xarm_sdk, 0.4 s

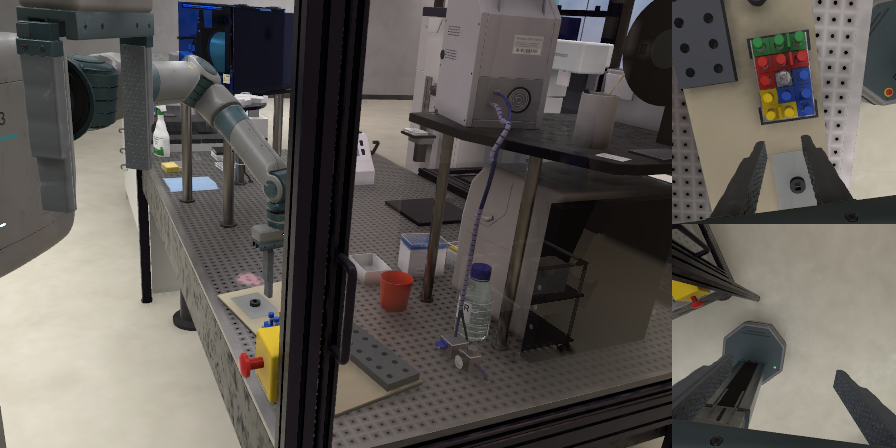R 357 -218 1446, 0 0 -100, 0 -100 0, 128. L 356 553 961, 1 -1 -100, -74 -68 0, 44. Base. Camera 623 -692 1597, -11 93 -34, 99 14 7
right.set_servo_cartesian([357.4, -218.4, 1446.4, 180.0, 0.1, 0.0])
right.set_gripper_position(850)
left.set_servo_cartesian([355.7, 553.3, 960.7, -179.8, -0.5, -47.5])
left.set_gripper_position(294)
base.move(0.0, 0.0, 0.0)

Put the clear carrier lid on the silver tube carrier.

right.set_servo_cartesian([357.9, -218.8, 1446.2, 179.9, 0.1, 0.0])
left.set_servo_cartesian([282.6, 618.7, 927.4, -179.8, -0.1, -48.0])
base.move(-0.2, 0.0, 0.0)
